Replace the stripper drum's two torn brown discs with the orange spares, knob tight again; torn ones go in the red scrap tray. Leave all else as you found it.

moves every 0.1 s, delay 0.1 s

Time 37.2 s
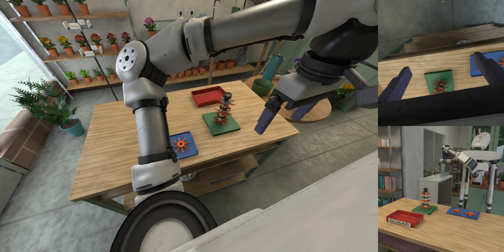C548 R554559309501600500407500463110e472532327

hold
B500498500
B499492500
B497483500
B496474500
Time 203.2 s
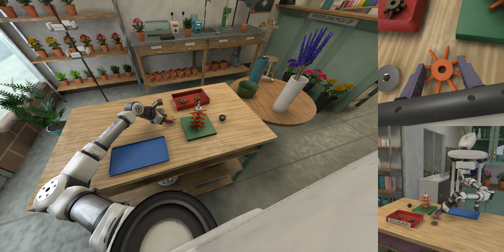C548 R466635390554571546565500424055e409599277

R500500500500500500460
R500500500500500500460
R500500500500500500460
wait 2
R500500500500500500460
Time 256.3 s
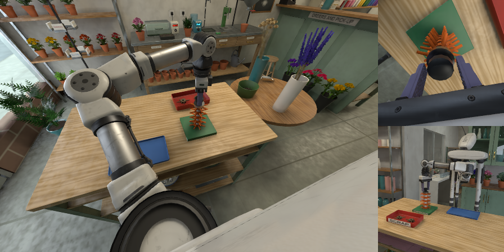C548 R509592378500600500502500600052e443543319

R500500500500501500460
R500500500500500500460
R500500501501500500490
R500500501501500500490
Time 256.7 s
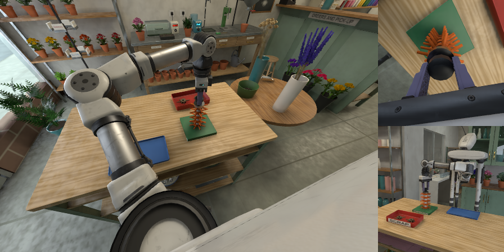C548 R509592378500600500502500600039e443543319

R500500501500500500490
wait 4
R500500501501521500500
R500500501500543500500
R500500501500553500500
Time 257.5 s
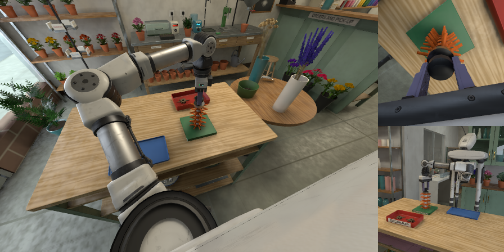C548 R509592378500600500522500598039e442545320

R500500501500553500500
R500500501500553500500
R500500501500554499500e499516506
R500500501499554500500
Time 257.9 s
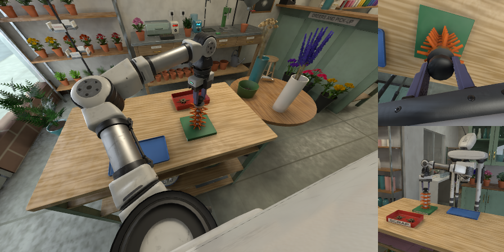C548 R509592378500600500583500556039e441550321

R501500501499553500500
R501500501499553500500e501498500
R501500501499554500500
R501500501499554500500
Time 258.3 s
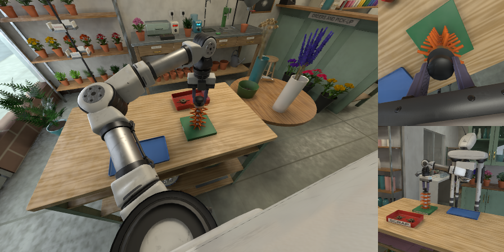C548 R509593378500600501598500482039e441552322

R501501501499554500500e502500501
R501501501499554500500e502494499
R501501501499554500500
R501501501499554500500e502503503
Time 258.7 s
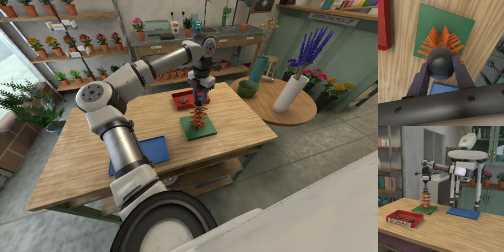C548 R509592378500600501550501413039e441552322

R502501501499553500500e502495500
R502501501499553500500
R502501501499554500500
R502501500499554501500e502501502
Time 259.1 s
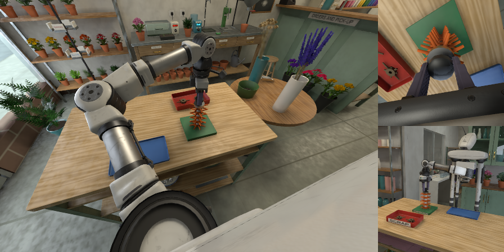C548 R509593378500600501486501401039e441553322

R502501500499554501500e502495500
R501501500499554501500
R501501500499553501500
R501501500499547501500e503500502
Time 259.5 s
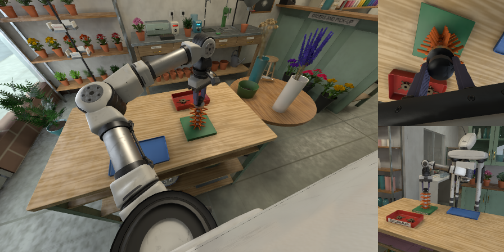C548 R509593378501600501421501439039e441554322

R501501500499541501500e503491499
R501501500499538501500
R501501500499537501500
R501501500499538501500
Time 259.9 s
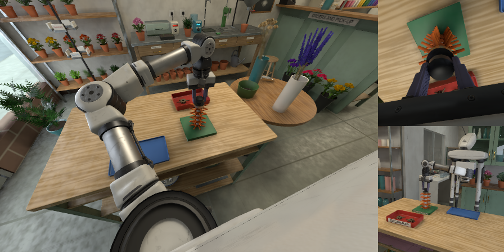C548 R509593378501600500400501492039e441553322

R501501500500536501500
R501501500500525501500
hold
R501501499500506500500
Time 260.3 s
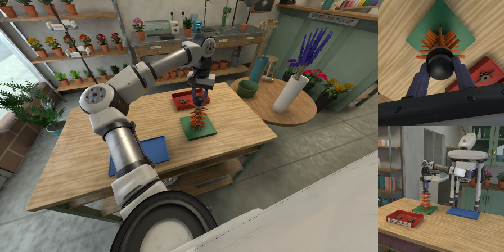C548 R509593378500600500404500528040e442554323

hold
R500501499500503500530
R500501500500503500500
hold
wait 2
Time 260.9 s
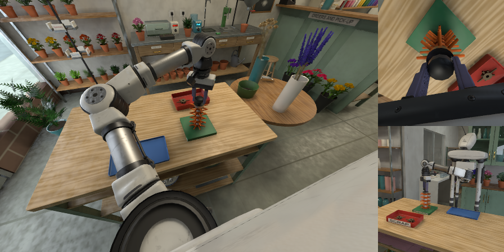C548 R509593378500600500404500530040e442554323

hold
hold
hold
hold
R500499499
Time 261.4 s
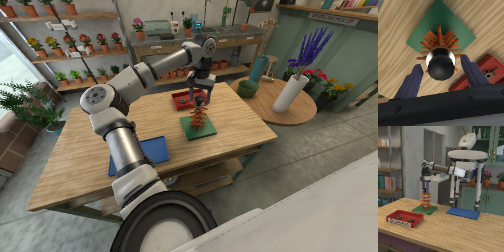C548 R509593378500600500405500532070e442555323

R500497500500500500540
R500487500
R500474499
R502461496
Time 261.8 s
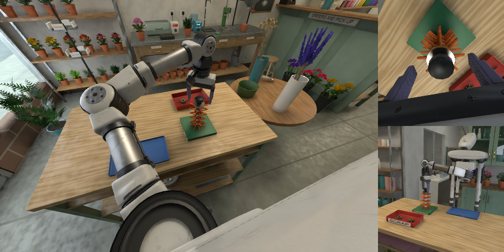C548 R509589378500600500405500532106e442552322

R504455490
R509461478
R513471467
R513483466
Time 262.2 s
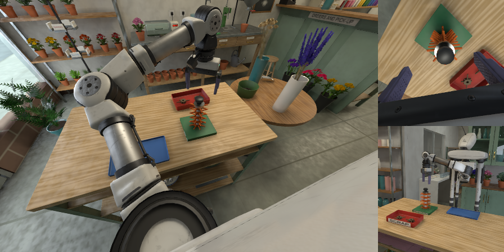C548 R512573371500600500405500532110e444544320

R510491472
R505497484
R502499494
hold
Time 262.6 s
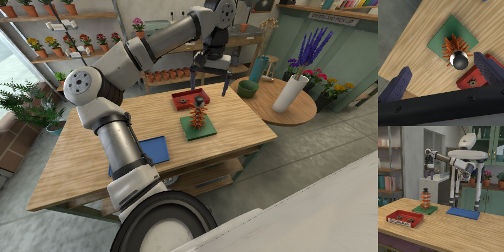C548 R516569362500600500405500532110e443542319

hold
hold
hold
hold
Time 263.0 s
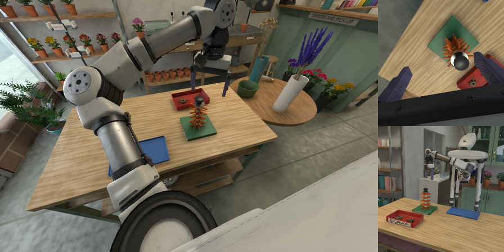C548 R516569362500600500405500532110e443542319

hold
hold
hold
hold
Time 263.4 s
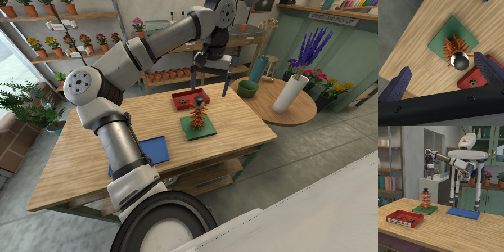C548 R516569362500600500405500532110e443542319

done
